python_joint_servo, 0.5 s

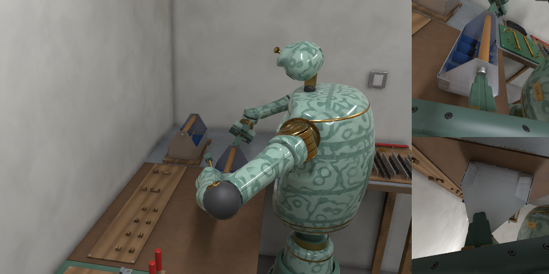R joints 36 79 -53 113 156 -55 72, 382 -229 116, 10 90 -43, -86 -15 -50, 0. L joints 74 68 -100 133 122 -22 -43, 324 90 115, 6 -89 -44, -97 -17 20, 0. Torso joints 339. Base. Camera -59 1295 786, 33 -87 -37, -93 -36 1
right.servo_j([0.634, 1.376, -0.925, 1.977, 2.724, -0.966, 1.255])
right.gripper.move(0.000)
left.servo_j([1.288, 1.194, -1.743, 2.316, 2.127, -0.377, -0.742])
left.gripper.move(0.000)
torso.move(0.339)
base.move(0.000, 0.000, 0.000)

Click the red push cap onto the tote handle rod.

right.servo_j([0.640, 1.361, -0.933, 2.013, 2.672, -0.922, 1.287])
left.servo_j([1.318, 1.155, -1.775, 2.315, 2.049, -0.343, -0.667])
